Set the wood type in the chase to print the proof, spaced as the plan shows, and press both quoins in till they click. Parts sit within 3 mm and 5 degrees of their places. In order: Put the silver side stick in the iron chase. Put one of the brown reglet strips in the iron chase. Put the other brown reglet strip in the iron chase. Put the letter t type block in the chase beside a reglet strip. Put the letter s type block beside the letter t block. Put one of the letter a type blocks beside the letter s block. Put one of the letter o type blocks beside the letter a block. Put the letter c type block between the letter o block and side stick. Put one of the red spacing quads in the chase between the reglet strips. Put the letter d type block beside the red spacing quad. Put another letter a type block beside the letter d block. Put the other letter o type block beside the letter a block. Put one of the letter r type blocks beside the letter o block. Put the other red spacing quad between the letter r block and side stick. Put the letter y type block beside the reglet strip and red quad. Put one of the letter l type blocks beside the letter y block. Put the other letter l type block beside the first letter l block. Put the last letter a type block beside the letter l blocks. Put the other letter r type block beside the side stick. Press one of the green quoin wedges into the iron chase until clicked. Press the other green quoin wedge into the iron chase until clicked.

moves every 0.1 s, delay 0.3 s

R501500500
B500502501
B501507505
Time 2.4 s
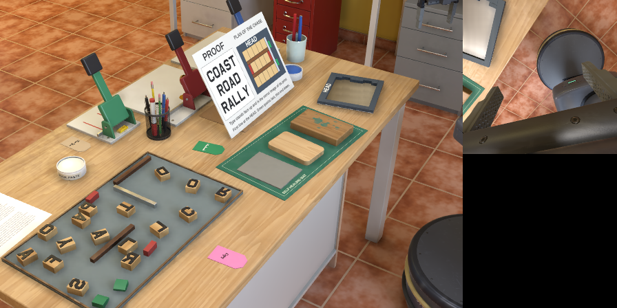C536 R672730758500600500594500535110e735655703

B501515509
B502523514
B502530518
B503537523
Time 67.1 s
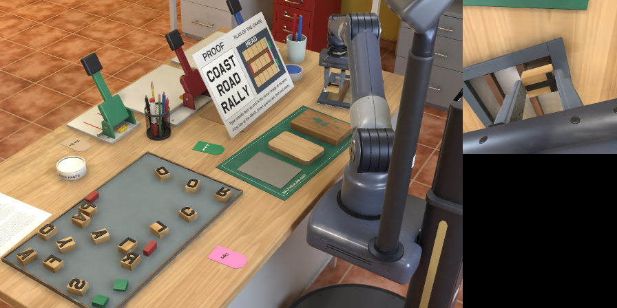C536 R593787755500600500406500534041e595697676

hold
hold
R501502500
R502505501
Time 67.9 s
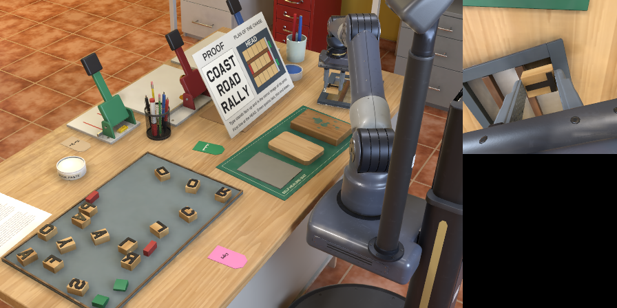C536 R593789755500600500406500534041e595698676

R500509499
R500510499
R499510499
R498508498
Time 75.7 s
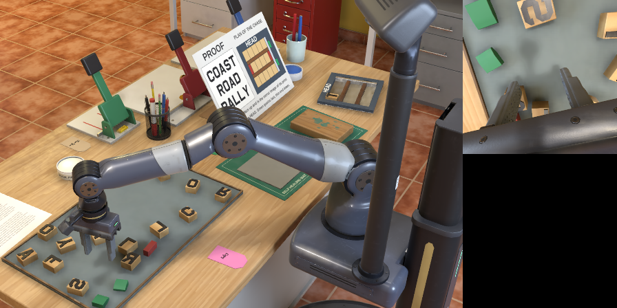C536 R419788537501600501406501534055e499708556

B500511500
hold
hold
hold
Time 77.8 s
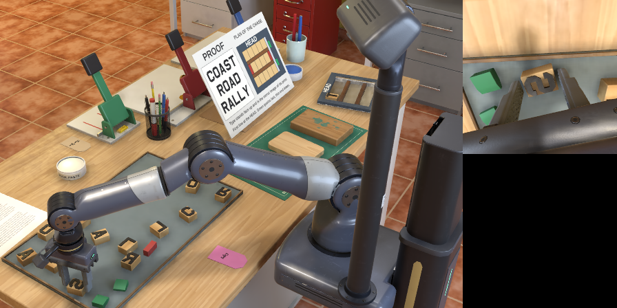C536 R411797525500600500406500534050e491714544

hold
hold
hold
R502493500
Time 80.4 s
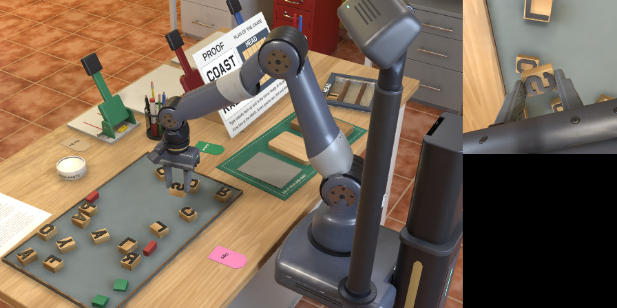C536 R474778604500600499406500534041e535665580

R528505534
R519503523
R511502514
R505501506
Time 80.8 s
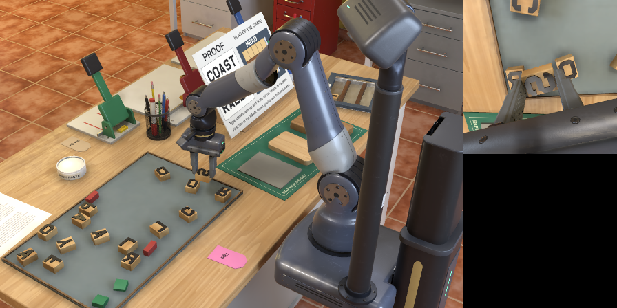C536 R487781620500600499406500534041e541665587

R502500502501500500500
hold
hold
hold
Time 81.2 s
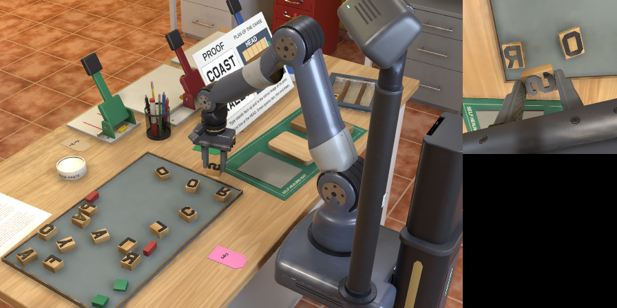C536 R491782625500600499406500534041e541665588

R500500499
hold
R500500499
hold
hold
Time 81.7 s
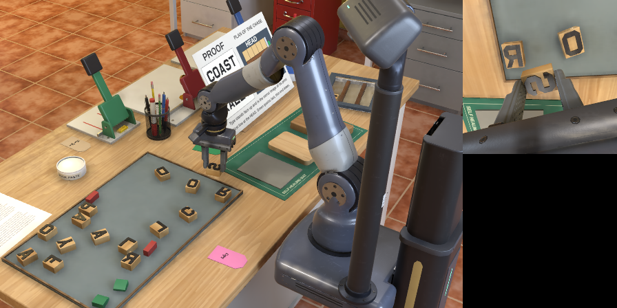C536 R491782625500600500406500534041e541665588

hold
B500496500
B500485500
B500470500
B499456500
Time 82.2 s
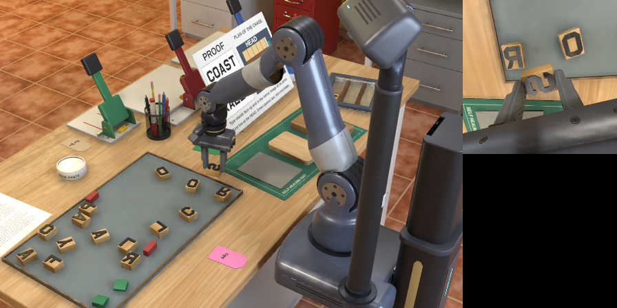C536 R492782626500600500406500534041e542665589

B499447500
B499443500
B500447500
B500453500
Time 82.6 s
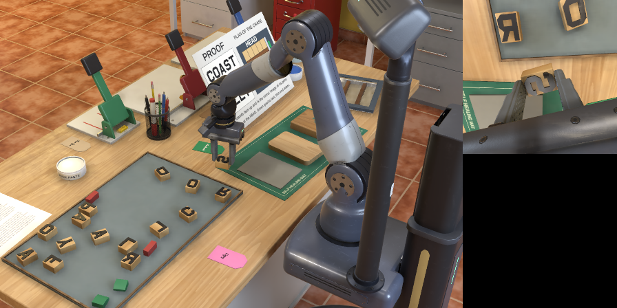C536 R501782640500600500406500534041e551665603

B500465499
B499480499
hold
hold
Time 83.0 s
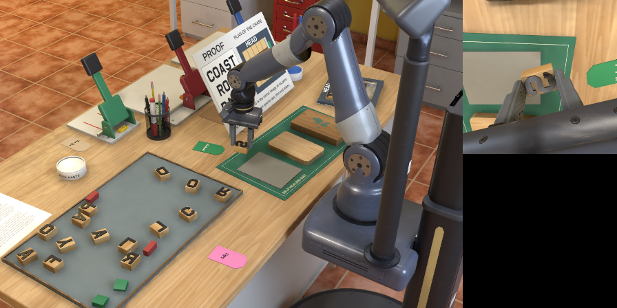C536 R513782657500600500406500534041e563665620

hold
hold
hold
R505499505
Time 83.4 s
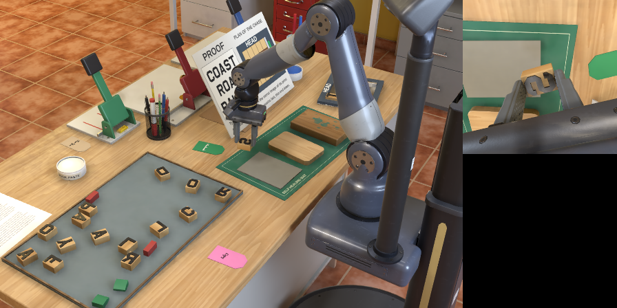C536 R514782658500600500406500534041e564665621

R510497511
R516496519
R523495528
R530494537
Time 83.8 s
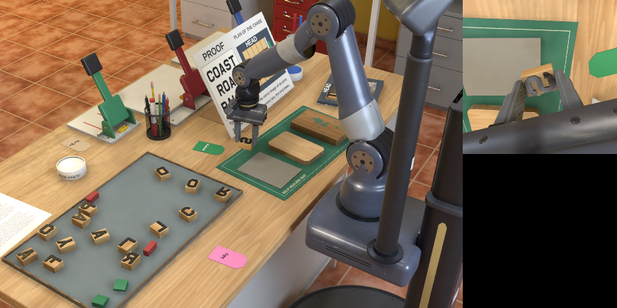C536 R516781660500600500406500534041e565664622

R536493544
R538494547
R538496546
R538498546
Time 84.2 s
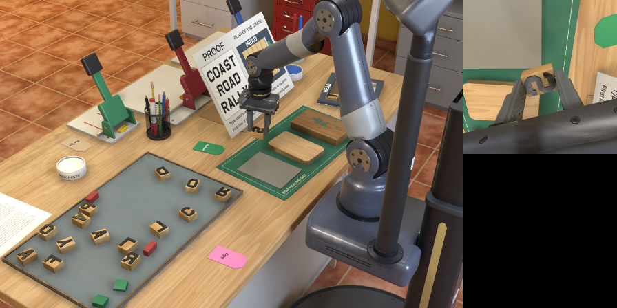C536 R528779676499600499406499534041e570664627

R539499547
R538499547
R538501547
R538502547
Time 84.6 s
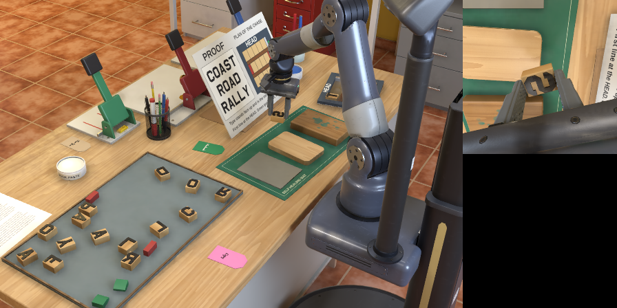C536 R545778696499600499406499534041e576667637

R538503546
R538505546501500499500
R537506546
R537507546
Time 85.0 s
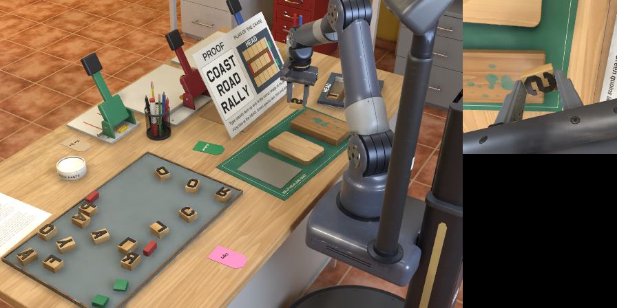C536 R561779717499600499406500534041e581673649

R538508547
R537509545
R536510544
R531509538
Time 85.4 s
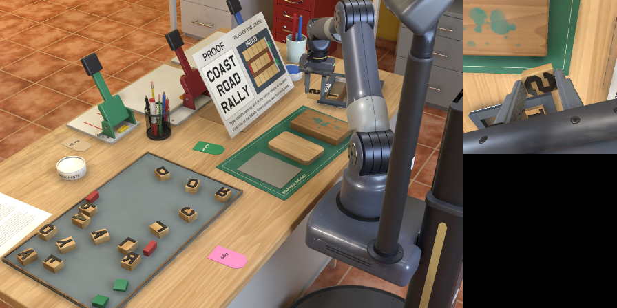C536 R577782738500600500406500534041e588684663

R524508530
R517506521
R510503512
R505500505
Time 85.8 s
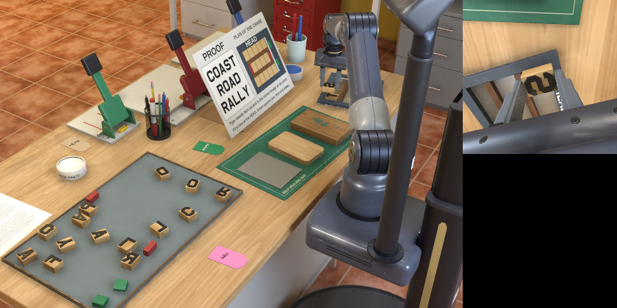C536 R591786755500600500406500534041e594699675

hold
hold
hold
hold
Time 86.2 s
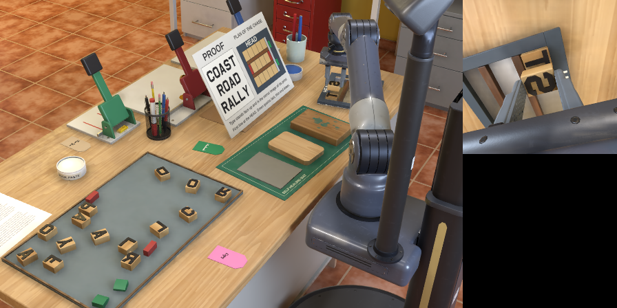C536 R594788758500600500406500534041e595703677

hold
R499499499
hold
R499499498
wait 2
R502501504499500500500
R504502508
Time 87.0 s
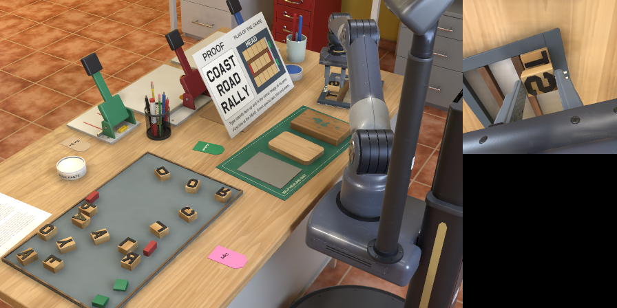C536 R594787758500600500406500534041e595703677

R505504508
R504504506
R502504504
R501505502
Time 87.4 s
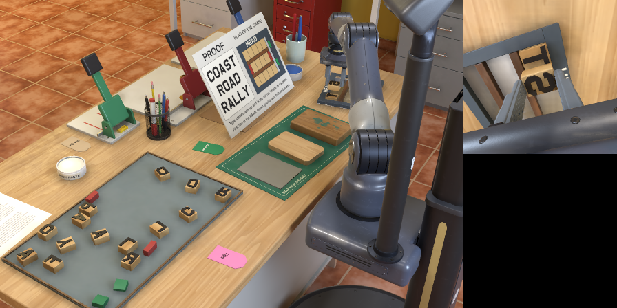C536 R595789761500600499406500534041e596707680

R500506500
R500507499
R500509499
R500510499
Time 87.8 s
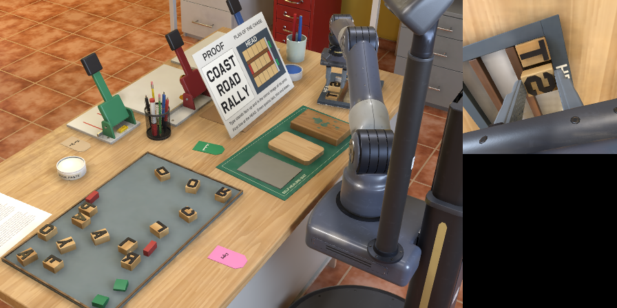C536 R595791762500600499406500534041e596710681

R499509499
R498507498
R498504498
R498502498
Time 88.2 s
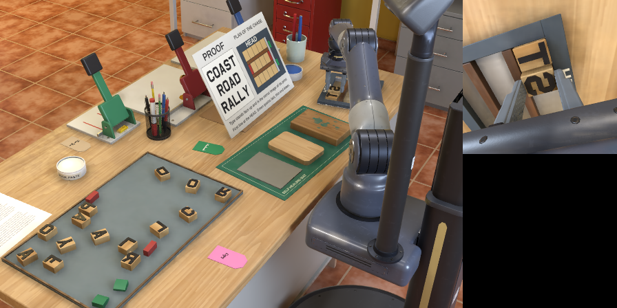C536 R595796762500600499406500534041e596712682

hold
hold
R499500499500500500510
R499500499500500500505
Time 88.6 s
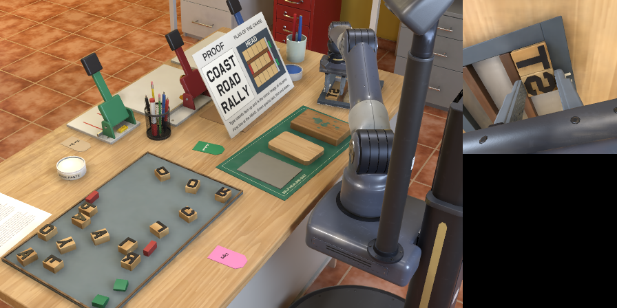C536 R595797762500600499406500534041e596712682

hold
hold
hold
hold
hold
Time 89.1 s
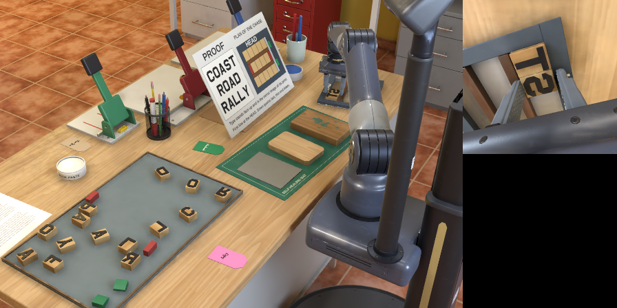C536 R595797762500600499406500534046e595712682

hold
hold
R501499499
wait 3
R500492499
R499485498
R495480494500501500500
R489478487500504500500
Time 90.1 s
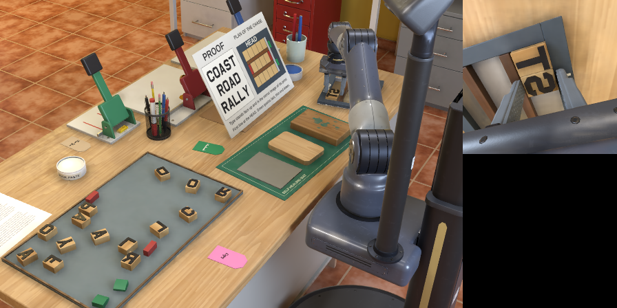C536 R595797762500600499406501534046e596712681

R478480476500509500500
R467484465500513500500
R460490458500516500500
R458493455500517500503
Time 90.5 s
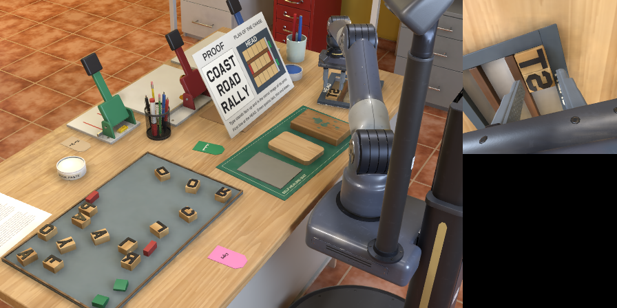C536 R591789758500600499408500538046e593701676

R457494454499517500500
R456494453499518500500
R456494453500518500500
R456494453500518501500
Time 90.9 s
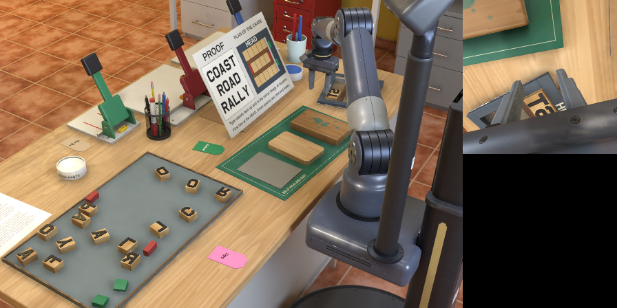C536 R574785740500600500419501559049e584685664

R457494454500518501500
R457495454499517500503
R457496455499517500500
R455496454500518501500
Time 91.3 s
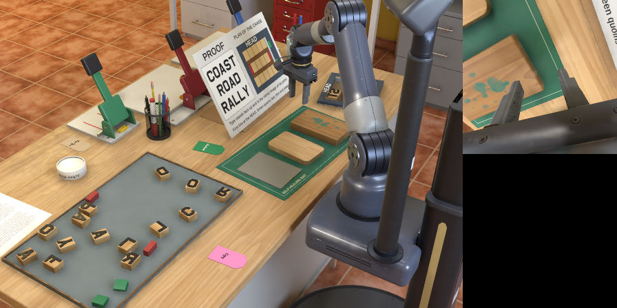C536 R555782719500600500439500579049e576676651

R457497455500518501500
R457498454499518501500
R457499454499518500500
R456499454499518500500
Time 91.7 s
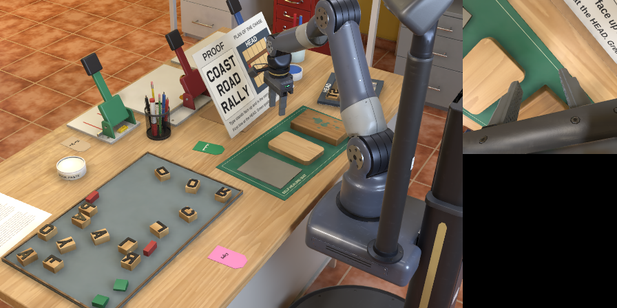C536 R535781699500600500461500592052e569670640

R456500455500518501503
R456501454500518501500
R456501454499518501500
R456501455499518501500
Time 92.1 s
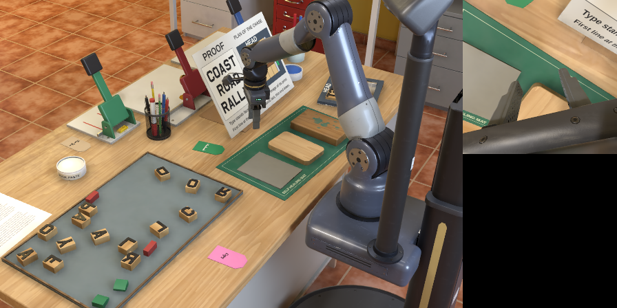C536 R516780679500600500487500599052e562669631

R456502454499518500500
R456502454500518500500
R456502455500518501500
R457503455499518501500
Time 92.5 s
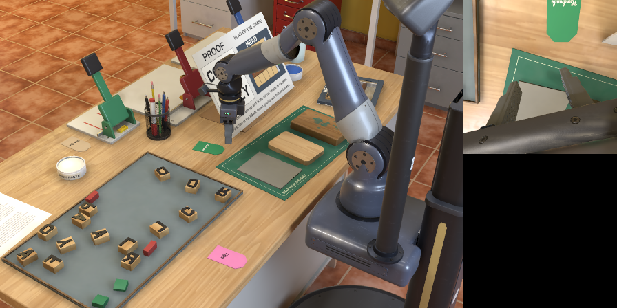C536 R497781659500600500515500599055e553671623

R457503455499517501500
R457503455500517501500
R456504455500518501500
R457504455499518500500
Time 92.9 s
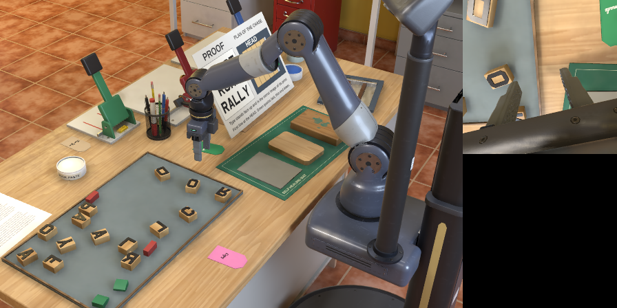C536 R475783636500600500543500590055e542675615

R457504456499518500500
R456504455500518501500
R457504455500518501500
R459504456499517501500
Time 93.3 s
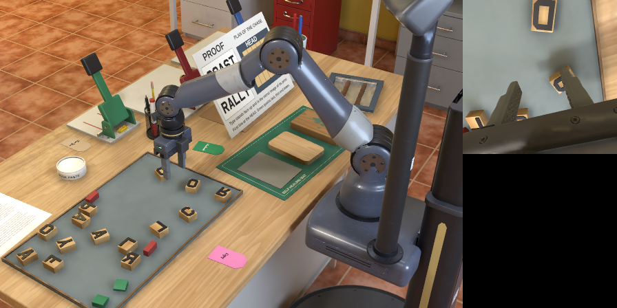C536 R458784619500600500563500577055e529685606

R463504460499516501500
R470503468500513501500
R478502478500509501500
R487501487499505500500
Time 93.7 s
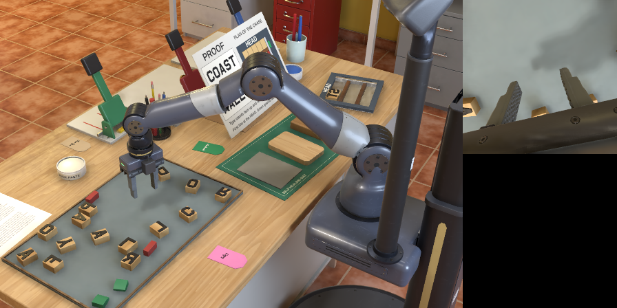C536 R438787597500600500583500556055e518699597

R495499495
R500499499500501501500
R501499500
hold
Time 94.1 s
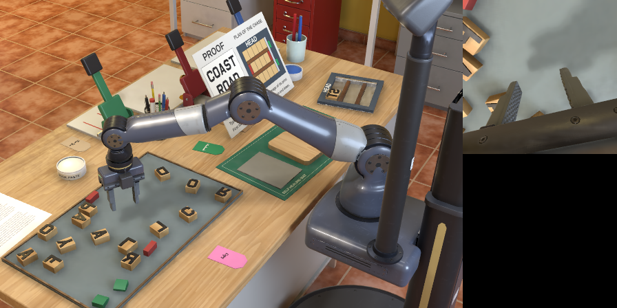C536 R431788590500600500588500548055e513708594

B500502500
B500510500
B500525500
B500539500
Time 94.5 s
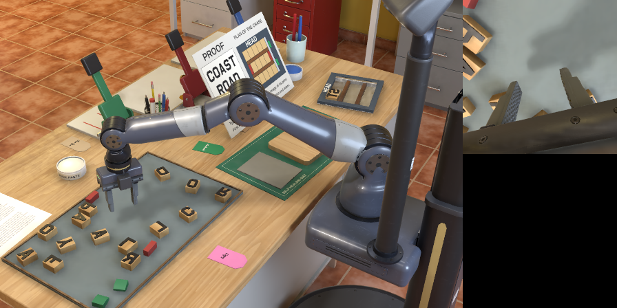C536 R431788590499600500588500547055e513708594

B500545500
B500542500
B500529500
B500513500
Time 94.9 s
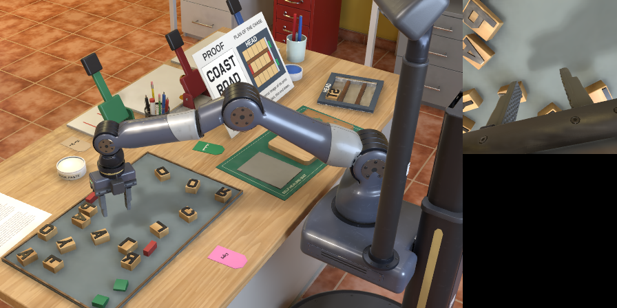C536 R422788577499600500588500548055e505708581

hold
hold
hold
hold
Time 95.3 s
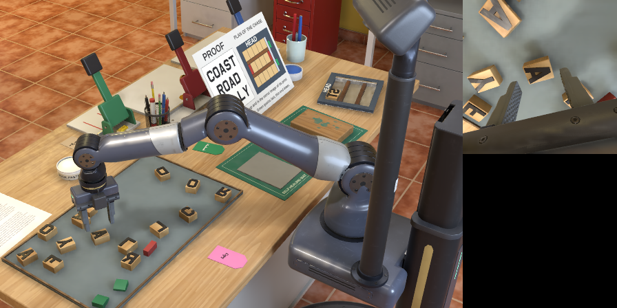C536 R418788571499600500588500547055e501707575

hold
hold
R500504499500499500495
R499510498
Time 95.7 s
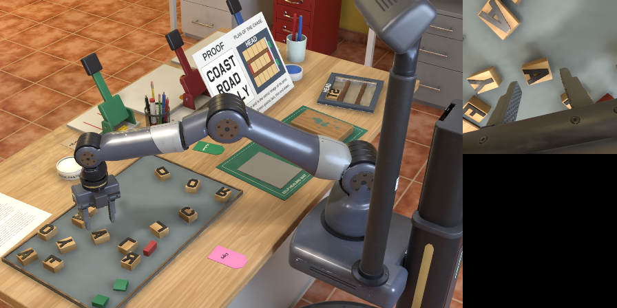C536 R418788571499600500588500548055e501708575

R499514498500499500500
R499513499
R500511499
R501508500
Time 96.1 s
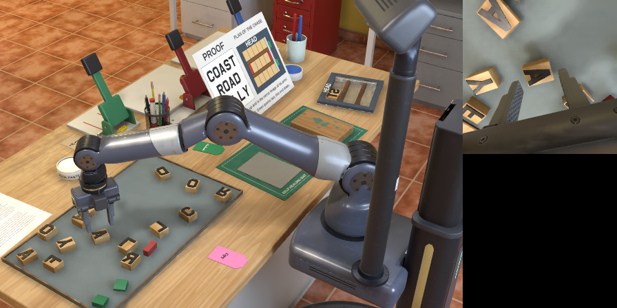C536 R418791570500600500588500548050e500710575

R501505500
R501504501
hold
hold
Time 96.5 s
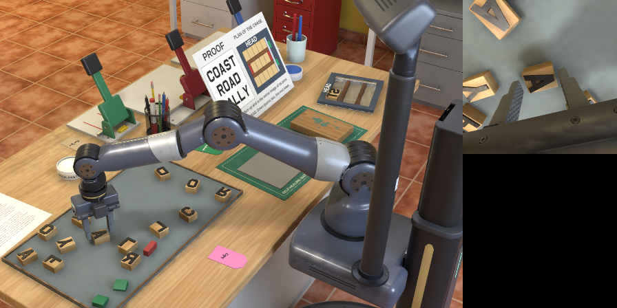C536 R417796570500600500587500549050e499713575

R501499500500500500485
hold
hold
hold
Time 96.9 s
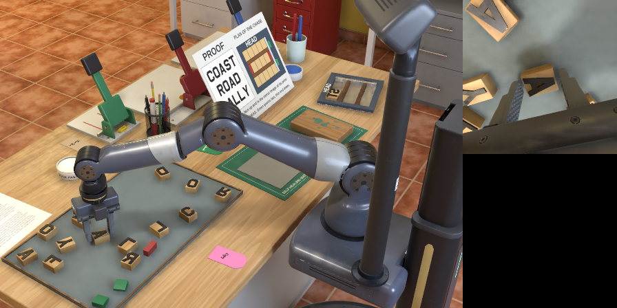C536 R417797570500600500587500549045e499713575

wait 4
R502499501
R503499502
hold
hold
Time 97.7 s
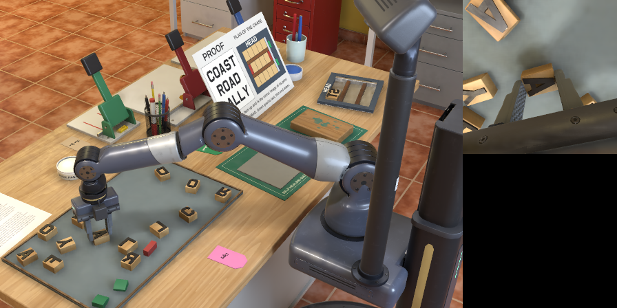C536 R417797570500600500587500549041e499713575

hold
R501493500
R501487500
R502480501
R504477503500499500500
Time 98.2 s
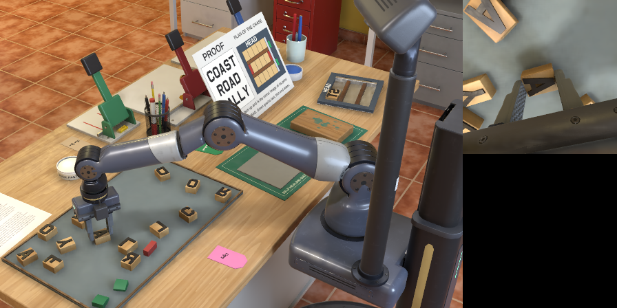C536 R418796571500600500587500549041e499712575

R511476510500495500500
R520479519500491500500
R530480529500488500500
R537482537500485499500
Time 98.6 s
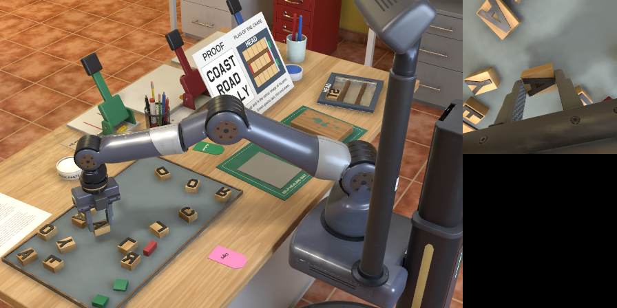C536 R421786574500600500585500553041e502706576

R540485539500483499500
R542487541500482500500
R543489542500482500500
R543492542501482499500
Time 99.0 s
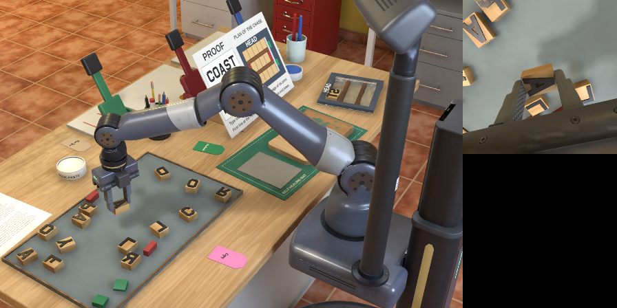C536 R434780587500600500572500569041e513689583

R542495541501482499500
R542498542500482500500
R543500543500482500500
R543502543501482499500
